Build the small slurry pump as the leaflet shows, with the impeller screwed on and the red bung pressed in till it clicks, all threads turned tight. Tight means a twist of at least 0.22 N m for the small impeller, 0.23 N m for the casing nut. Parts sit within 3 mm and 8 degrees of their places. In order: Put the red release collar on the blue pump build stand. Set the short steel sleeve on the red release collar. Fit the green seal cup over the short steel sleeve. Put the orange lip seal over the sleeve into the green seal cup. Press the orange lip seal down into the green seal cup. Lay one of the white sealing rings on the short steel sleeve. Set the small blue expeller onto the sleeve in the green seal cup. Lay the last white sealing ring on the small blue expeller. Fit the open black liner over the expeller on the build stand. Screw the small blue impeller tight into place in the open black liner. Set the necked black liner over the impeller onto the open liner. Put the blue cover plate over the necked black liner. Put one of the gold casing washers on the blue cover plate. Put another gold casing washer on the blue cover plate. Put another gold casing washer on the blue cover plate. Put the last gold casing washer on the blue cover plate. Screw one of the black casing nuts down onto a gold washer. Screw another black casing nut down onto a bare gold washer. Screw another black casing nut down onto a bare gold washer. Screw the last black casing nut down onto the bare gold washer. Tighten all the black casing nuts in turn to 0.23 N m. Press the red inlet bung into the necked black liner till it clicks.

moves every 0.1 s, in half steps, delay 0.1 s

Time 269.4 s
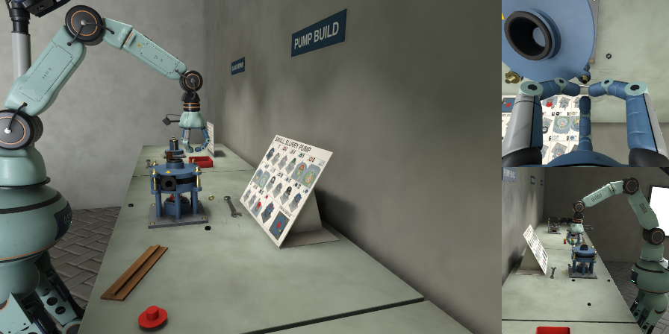C513 R447550530500600500523500597012t500483631i511506631m489506631e373448503

Rt500504501m503499502
Rt500505501i496498501m504498501
Rt500505500i495498500m504497500
Rt500505500i495497500m505497500
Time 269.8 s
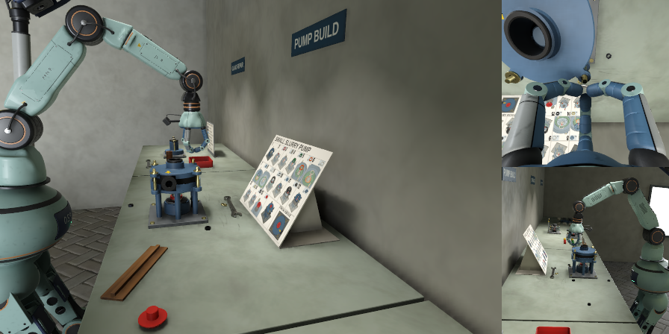C513 R447550530500600500523500597005t500488633i509505633m492505633e373448503

Rt500505500i495497500
Rt500505500
Rt500502499i497499498m503499498
Rt500503498i494497496m506497496
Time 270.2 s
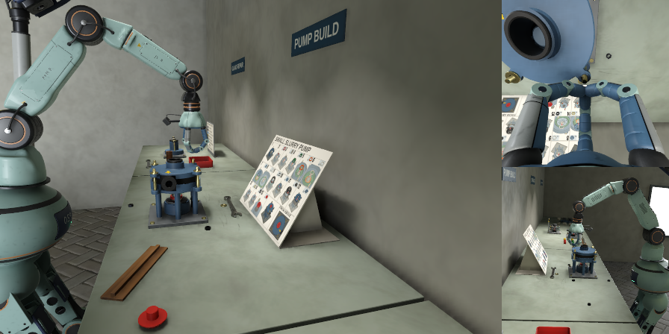C513 R447550530500600500523500597000t500492634i507504635m494503634e373448503

Rt500500497i498499496m503499496
Rt500492499i506504498m494504498
Rt500485499i514508498m486509498
Rt500484501i515509500m485509500
hold
Rt500496500
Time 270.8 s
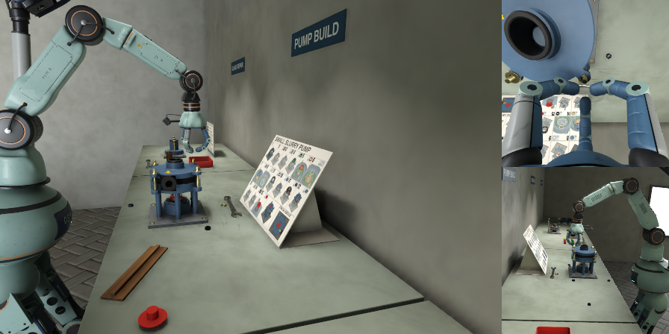C513 R447550530500600500523500597028t500477633i518511633m482511633e373448503

Ri502501500
hold
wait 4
R500494500
R500488500
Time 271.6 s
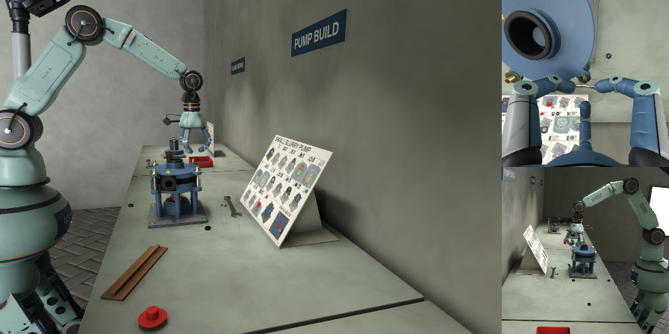C513 R447550530500600500523500597034t500475633i522512633m478513633e373448503

R504482500
R510478502
R532486503502518499500
R560500505506544499500
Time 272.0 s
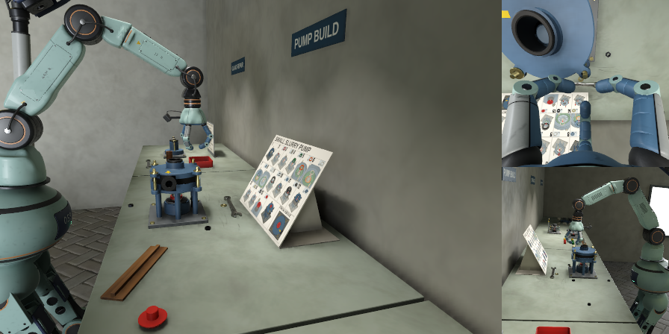C513 R449546530500600500525500597034t500475633i522512633m478513633e374449503

R579522508512568497500
R586542509515584493500
R574566507514594491500
R554588506512596488500
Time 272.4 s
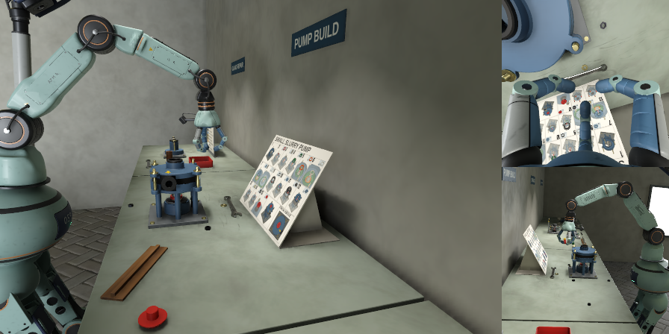C513 R466552531505600507571492570034t500475633i522512633m478513633e386458504

R535600504509584487500
R521602503506564489500
R512606503503540492500
R507602501503516496500
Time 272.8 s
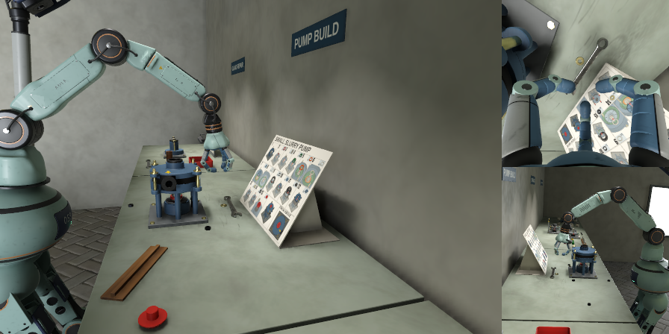C513 R473574532517598506596483521034t500475633i522512633m478513633e393467507

R503586501
R502566499
R500544500499500498500
R500526500
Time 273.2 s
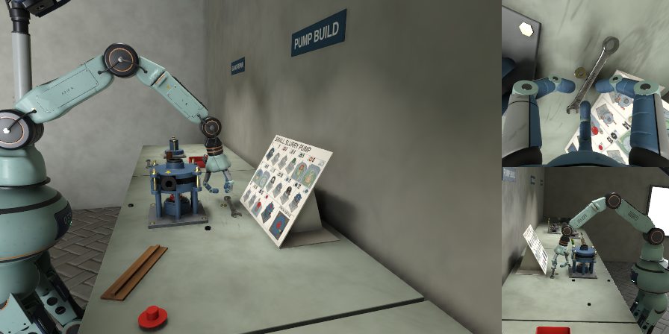C513 R474591532518598506597482517034t500475633i522512633m478513633e398475508

R498512501
R498506501
hold
R500500500
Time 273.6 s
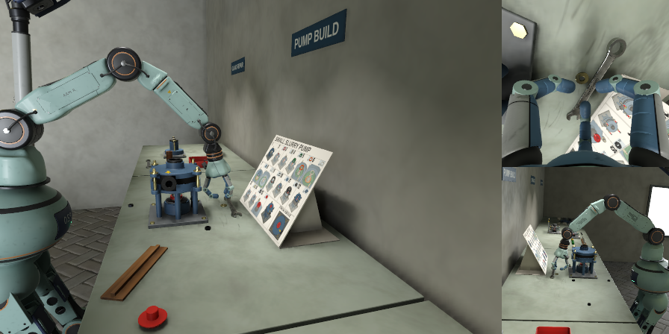C513 R474594532518598506597481517034t500475633i522512633m478513633e398476508

hold
hold
R500510500502500495500
R497522499502500490500
R497534499504500489500
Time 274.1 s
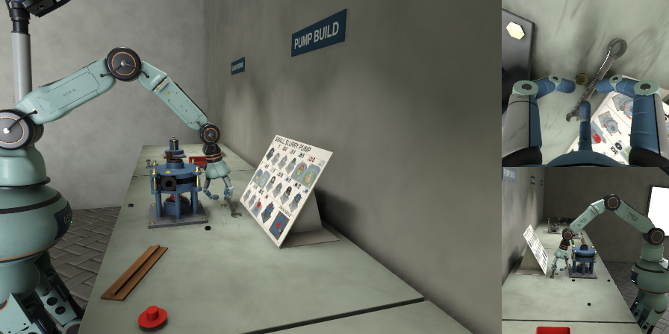C513 R473596532522597507596477517034t500475633i522512633m478513633e398476508

R498538501504500489500
R500530500
R500518500
hold
